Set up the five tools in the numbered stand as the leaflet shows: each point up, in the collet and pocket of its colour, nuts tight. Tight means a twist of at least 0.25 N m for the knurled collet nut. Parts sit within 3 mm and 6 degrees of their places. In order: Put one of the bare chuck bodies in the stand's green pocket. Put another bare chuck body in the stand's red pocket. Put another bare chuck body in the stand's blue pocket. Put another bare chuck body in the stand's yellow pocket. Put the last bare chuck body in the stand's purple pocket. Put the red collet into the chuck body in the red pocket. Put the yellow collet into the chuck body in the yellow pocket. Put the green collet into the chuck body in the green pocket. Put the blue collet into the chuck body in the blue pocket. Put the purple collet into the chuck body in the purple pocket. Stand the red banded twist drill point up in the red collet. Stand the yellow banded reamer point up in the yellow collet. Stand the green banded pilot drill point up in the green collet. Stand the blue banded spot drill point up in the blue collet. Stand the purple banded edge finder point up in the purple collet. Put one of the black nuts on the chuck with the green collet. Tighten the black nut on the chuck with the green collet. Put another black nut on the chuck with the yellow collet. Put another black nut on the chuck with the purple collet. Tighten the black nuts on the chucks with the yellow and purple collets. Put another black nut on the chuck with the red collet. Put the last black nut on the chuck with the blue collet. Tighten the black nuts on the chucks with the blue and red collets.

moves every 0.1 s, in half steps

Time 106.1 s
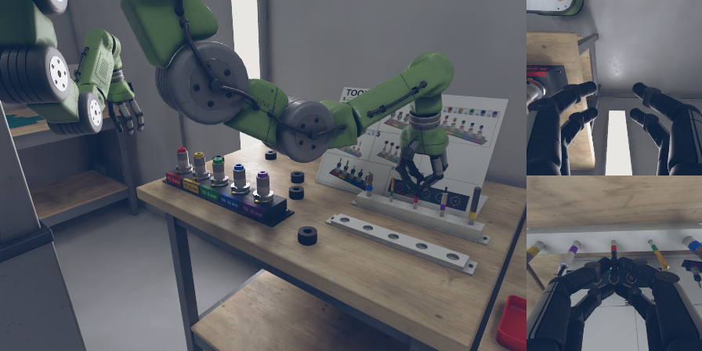C522 R589585439517597520425500566006t518490647i518511647m482507647r482493647e512537390 L391568526509599510425500567042t518529646i518471646m482471647r482529647e391541451

Rt500511495i500483492m500485492r500515492
Rt500514493i500478489m500481489r500519489
Ri500480490
Rm500482491r500518491
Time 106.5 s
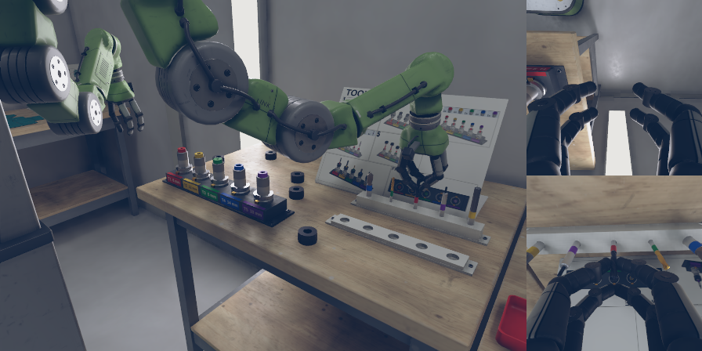C522 R589585439517597520425500566002t518491646i518509646m482505645r482495645e512537390 L391568526509599510425500567042t518529646i518471646m482471647r482529647e391541451

Rt500508497i500488495m500489496r500511496
R498488499t500506498i500492497m500493497r500507497
R498474499
R499462497i500491496
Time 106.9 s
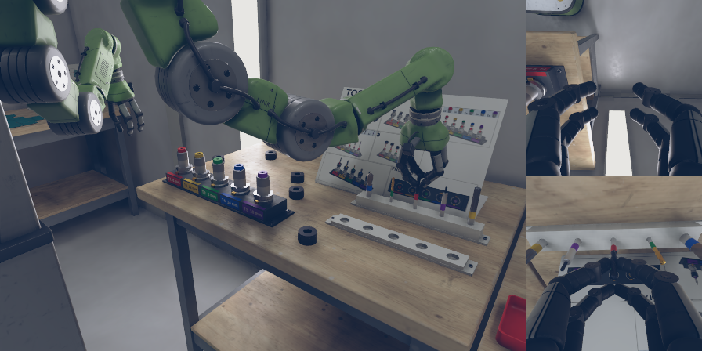C522 R589582439517597520425500566003t518490646i518509647m482506646r482494646e512537390 L391568526509599510425500567042t518529646i518471646m482471647r482529647e391541451

R499454497
R481446500
R458438508
R427448513t500508497i500489496m500491496r500509496
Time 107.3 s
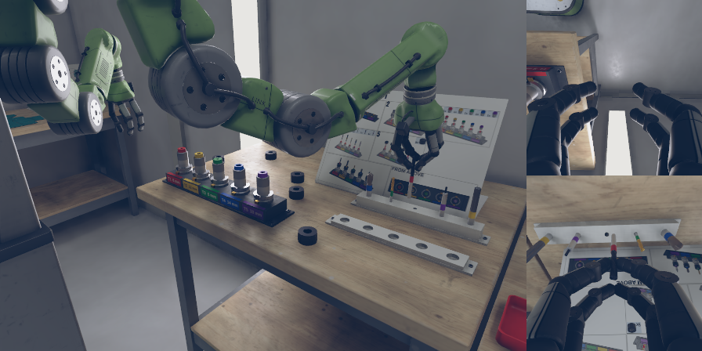C522 R583570440518596520425500566003t518490646i518509646m482506646r482494646e510535390 L391568526509599510425500567042t518529646i518471646m482471647r482529647e391541451

R405462517t500509496i500487494m500488494r500512494
R389476520t500511495i500485493m500486493r500514493
R387484521t500512494i500483491m500484492r500516492
R388488524t500513494i500481491m500482491r500518491
